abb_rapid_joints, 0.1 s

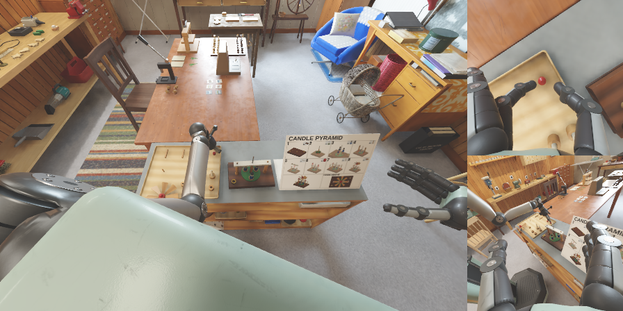R joints -29 68 32 116 -55 45 144, 426 -283 445, 25 93 -27, 94 -30 -14, 126, tips 0 -75 145, 23 74 147, 0 74 147, -23 74 147. L joints 18 -8 28 77 11 -75 39, 601 342 61, 32 -7 -95, -22 -97 0, 28, tips 0 24 145, 23 -99 132, 0 -22 147, -23 -103 129. Torso joints 871. Base. Head 22 56. Camera 120 25 835, 52 21 -83, 38 -93 0
T_ROB_R: MoveAbsJ [-28.7,68.0,32.4,116.1,-54.6,45.4,143.8], vmax, fine, tool0;
T_ROB_R: g_MoveTo 126.1;
T_ROB_R: Set_thumb [0.0,-75.3,145.1];
T_ROB_R: Set_index [23.0,73.6,146.7];
T_ROB_R: Set_middle [0.0,73.6,146.7];
T_ROB_R: Set_ring [-23.0,73.6,146.7];
T_ROB_L: MoveAbsJ [18.1,-7.8,28.0,77.4,11.2,-74.8,38.8], vmax, fine, tool0;
T_ROB_L: g_MoveTo 28.3;
T_ROB_L: Set_thumb [0.0,23.8,144.8];
T_ROB_L: Set_index [23.0,-99.2,132.2];
T_ROB_L: Set_middle [0.0,-22.2,146.8];
T_ROB_L: Set_ring [-23.0,-102.7,129.1];
Set_torso [870.5];
Set_base [0.0,0.0,0.0];
Set_head [22.0,55.9];

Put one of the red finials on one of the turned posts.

T_ROB_R: MoveAbsJ [-28.7,68.0,32.4,116.1,-54.7,45.4,143.8], vmax, fine, tool0;
T_ROB_L: MoveAbsJ [18.5,-7.9,29.4,75.1,10.8,-72.1,38.9], vmax, fine, tool0;
T_ROB_L: g_MoveTo 29.0;
T_ROB_L: Set_thumb [0.0,24.1,145.3];
T_ROB_L: Set_index [23.0,-103.0,128.8];
T_ROB_L: Set_middle [0.0,-22.6,146.9];
T_ROB_L: Set_ring [-23.0,-102.8,128.9];
Set_head [21.9,55.7];
